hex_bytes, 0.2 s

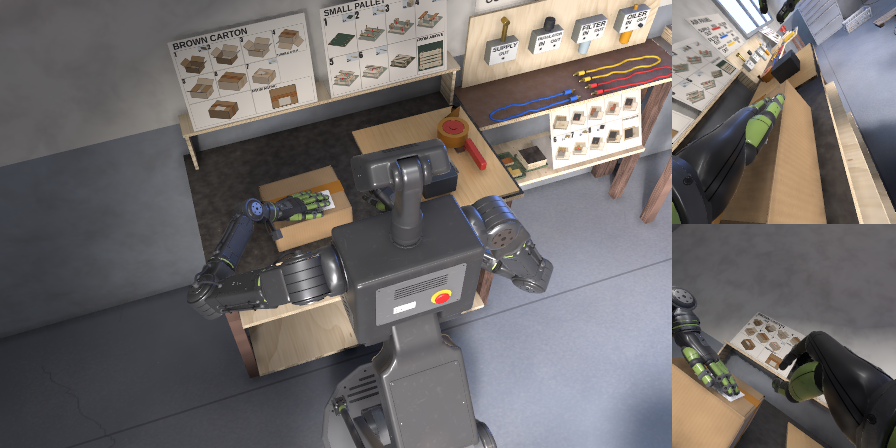R 6 1263 1148, -63 48 60, -33 -88 35, 6, tips 15 31 125, 15 62 125, 7 44 74, -10 40 66, -22 39 59. L -182 1414 1165, 21 96 18, -79 28 -55, 30, tips 56 -104 74, 27 -144 97, 5 -154 101, -18 -145 98, -40 -124 85. Base. Camera 1481, -4 77 63, 100 6 0

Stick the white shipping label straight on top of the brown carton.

8018417EC800800800A348066D88007FD92A8008008008008008008008008008008017FB75179581B7E2DBF8008008007F37FA7F3800800800800800800800800800800800800
